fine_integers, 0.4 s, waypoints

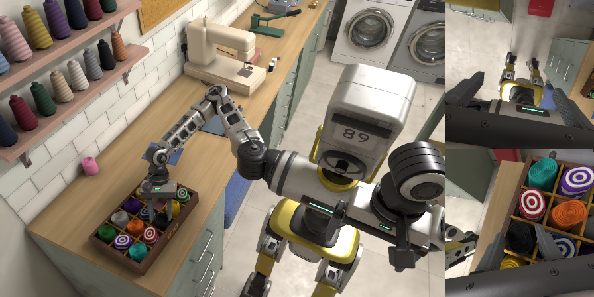R 215 -465 91, 47 27 -84, 49 -87 0, 49. L 267 83 482, 0 0 -100, 0 -100 0, 110. Base. Camera 619 -15 993, -62 -33 -71, -48 88 1
21520,-46531,9078,-27854,-7348,-8135,4914,26723,8283,48216,31411,10,5,11000,0,0,0

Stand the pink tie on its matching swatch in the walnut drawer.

20598,-50995,11179,-29330,-4558,-7266,4914,26695,8310,48263,31409,10,7,11000,36,2,0
